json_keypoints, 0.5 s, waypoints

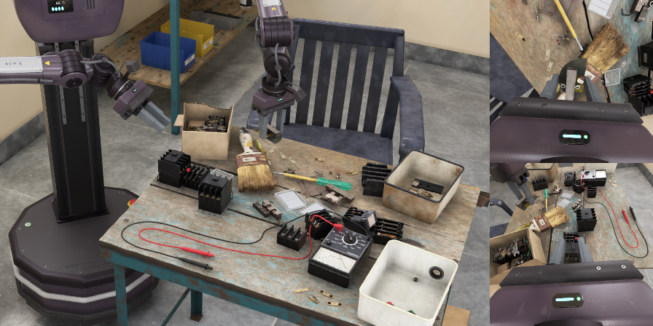R 429 151 167, 56 62 -55, 74 -68 -1, 25. L 466 443 114, 0 0 -100, 29 -96 0, 49. Camera 1922 -282 1086, -76 34 -55, 38 92 5
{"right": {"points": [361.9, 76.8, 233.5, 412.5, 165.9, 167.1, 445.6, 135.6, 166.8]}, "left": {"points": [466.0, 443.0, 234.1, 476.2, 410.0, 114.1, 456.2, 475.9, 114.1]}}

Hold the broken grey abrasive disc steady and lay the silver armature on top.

{"right": {"points": [361.9, 76.8, 233.9, 412.4, 166.0, 167.5, 445.6, 135.7, 167.2]}, "left": {"points": [440.5, 534.8, 226.2, 440.2, 504.6, 106.2, 441.4, 565.7, 106.3]}}
